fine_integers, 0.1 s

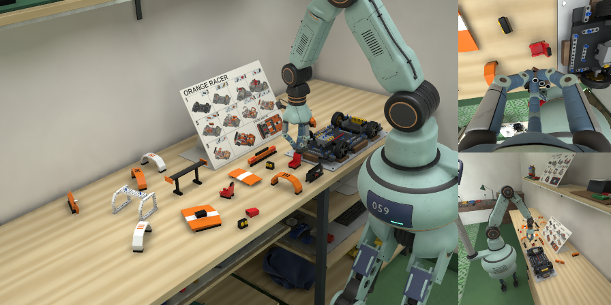R -3 -373 104, -2 0 -100, -77 64 2, 7, tips 0 -10 147, 11 6 146, -10 5 147. Base. Camera 1341 630 928, -63 -63 -45, -68 73 -5
-251,-37305,10365,13258,-28242,-182,682,0,-995,14670,1105,646,14597,-1009,549,14662,0,0,0

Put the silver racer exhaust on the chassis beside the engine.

-3781,-37817,10366,9144,-29646,-194,0,0,-476,14438,431,336,14236,-376,121,14339,18,-1,0
